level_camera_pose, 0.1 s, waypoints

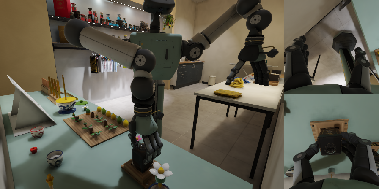R 9 334 434, 2 100 -3, 71 -3 -70, 51, tips 0 -38 145, 23 31 146, 0 31 146, -23 31 146. L 438 107 604, 0 100 0, -100 0 -9, 126, tips 0 76 145, 23 -74 147, 0 -74 147, -23 -74 147. Base. Camera 412, 0 27 96, 100 -2 0
R502584359502600497571497430051t500500500i500500500m500500500r500500500 L609527401500600500400500491126t500500500i500500500m500500500r500500500 B500500500

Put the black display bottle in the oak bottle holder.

R502587359502600497571497430037t500523494i500487497m500487497r500488497
